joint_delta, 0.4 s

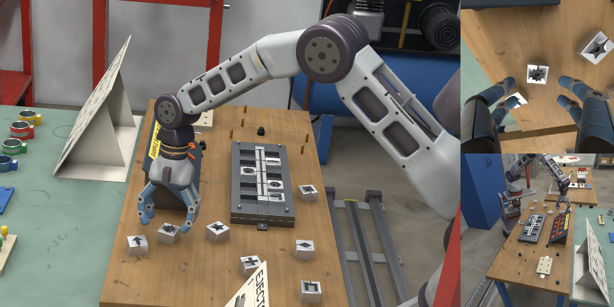R joints -23 46 84 10 53 158, 858 287 60, -9 12 -99, -78 -63 0, 70, tips 19 -43 147, 18 43 147, -18 43 147, -18 -43 147. Torso joints 396. Base. Camera -302 1106 967, 68 -57 -46, -61 -79 8

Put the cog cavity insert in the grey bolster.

R500505502502493496496t500503500i500497500m500497500r500504500 B500500500
